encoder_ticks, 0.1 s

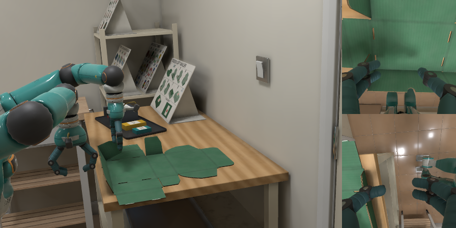R joints 135 79 -82 132 -65 86 82, 364 -161 83, 1 1 -100, -100 1 -1, 44, tips 0 -31 129, 12 30 130, -12 30 131. L joints 133 49 -82 88 -70 92 -23, 517 43 95, -1 -1 -100, -2 -100 1, 70, tips 0 45 145, 12 -43 145, -12 -43 145. Torso joints 371. Base. Camera 390 -1341 539, 22 94 -25, 97 -24 -6
3586,2949,1117,3554,1310,3029,2984,44,0,-31,129,12,30,130,-12,30,131,3557,2600,1116,3046,1255,3099,1788,70,0,45,145,12,-43,145,-12,-43,145,371,0,0,2048

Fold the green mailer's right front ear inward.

3585,2949,1117,3554,1310,3029,2984,44,0,-31,129,12,30,130,-12,30,130,3546,2600,1113,3055,1246,3088,1792,70,0,44,145,12,-43,145,-12,-43,145,371,0,0,2048
